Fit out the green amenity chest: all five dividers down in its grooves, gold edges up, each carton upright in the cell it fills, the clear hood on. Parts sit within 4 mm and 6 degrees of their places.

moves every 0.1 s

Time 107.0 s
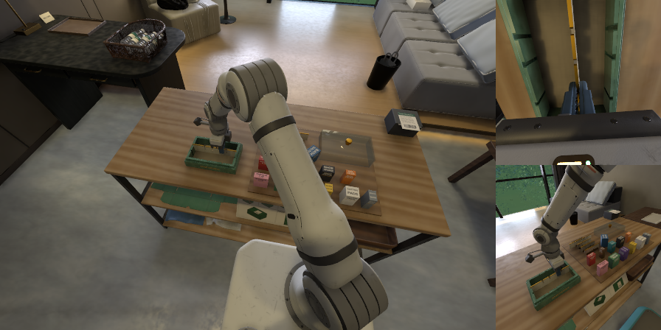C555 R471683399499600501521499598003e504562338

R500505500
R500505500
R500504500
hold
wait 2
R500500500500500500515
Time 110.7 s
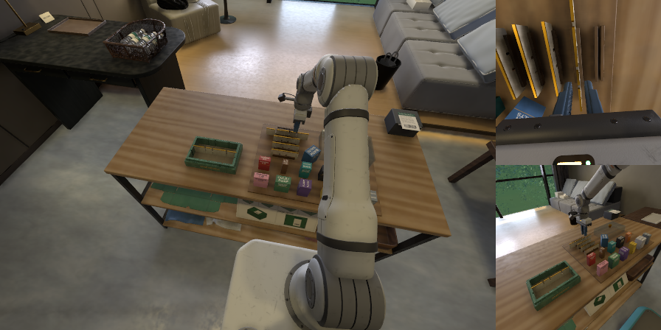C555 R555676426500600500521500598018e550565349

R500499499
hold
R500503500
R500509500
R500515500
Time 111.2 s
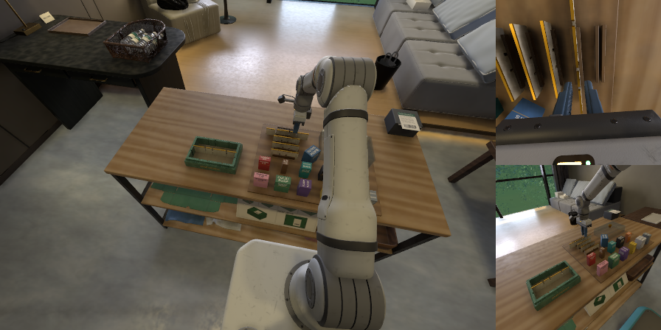C555 R555678426500600500521500598018e550566349

R500519500
R500518500
R500513500
R500508500
hold
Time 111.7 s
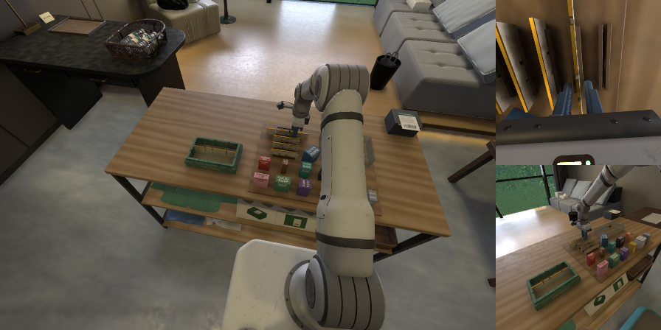C555 R555686426500600500521500598018e550571352

hold
R500499499500500500482
R500500499
hold
hold
hold
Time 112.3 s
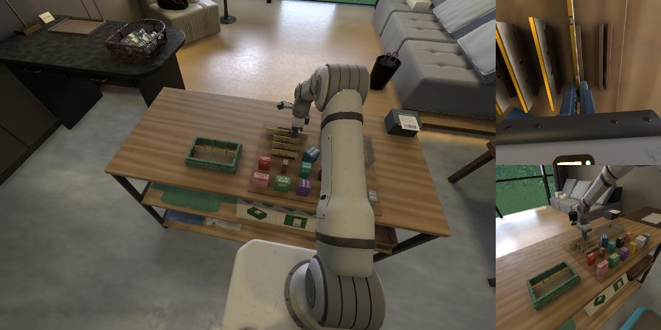C555 R555686426500600500521500598004e550571352

hold
hold
hold
R500490500
R498479500500501500500
R492467498500506500500
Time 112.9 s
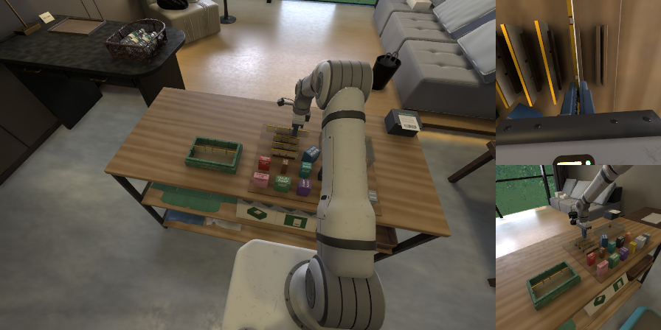C555 R554680426500600500523500597003e550568350

R485461495500513500500
R476464492500522500500
R468473490499528500500
R465481490499530500500
R465487490500531500500
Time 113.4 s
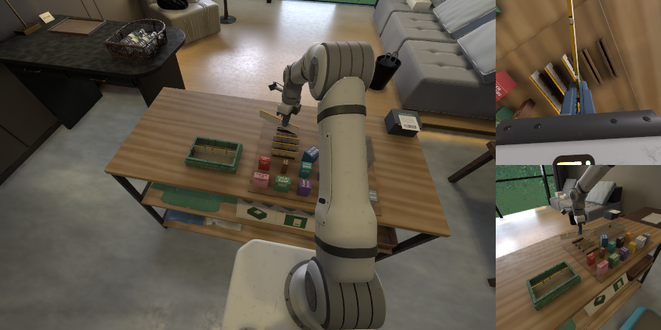C555 R539665422501600500564499577003e543556343

R466490489500531500500
R465493489500531501500
R465494490500531501500
R465496489499531500500
R465496489499531500500
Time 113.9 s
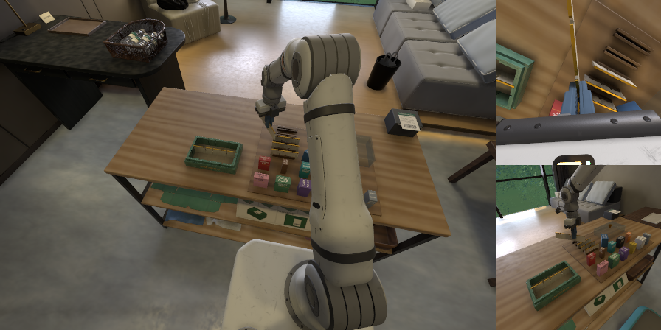C555 R520661416501600500596499529003e533552339

R465498489500531500500
R465499489500531500500
R465499490500531500500
R466499490500531500500
R466500489500532500500
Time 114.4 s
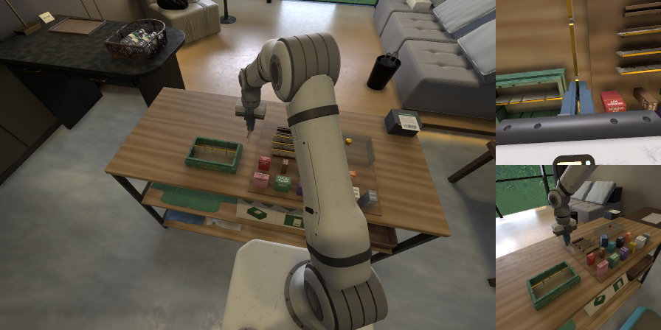C555 R501661410501600500596499471003e523550336

R465500489500532500500
R465500489500531500500
R465499489500531501500
R466499490500531501500
R466500490500531500500
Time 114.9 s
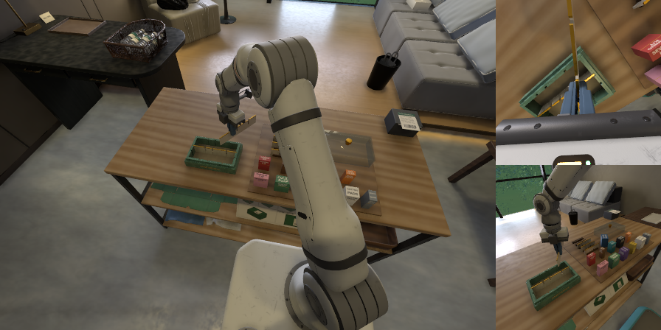C555 R481661404500600499563499422003e514551333

R465500490500531500500
R465500489500531500500
R465501489500531500500
R465502490500531500500
R466505490500531500500
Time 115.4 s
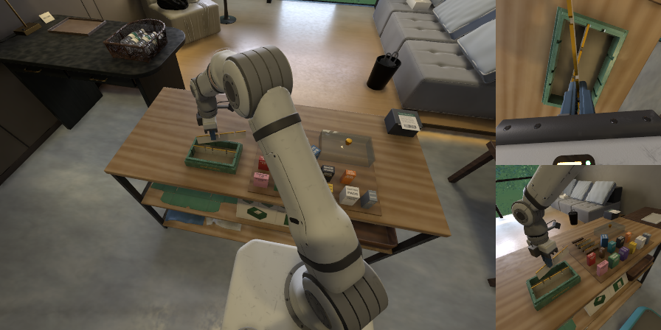C555 R464661399500600499515499401003e504553331

R468514490500529500500
R471522491500526500500
R482525495500516500500
R494523498
R501514499
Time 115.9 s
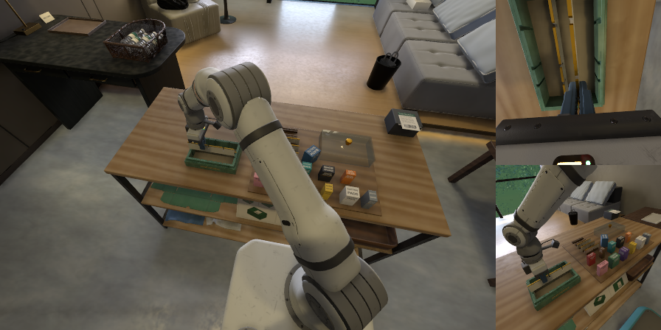C555 R452673395500600499479499402003e496561332

hold
hold
R500499500
R500500500
R500502500500500499500
R501504500500500498500
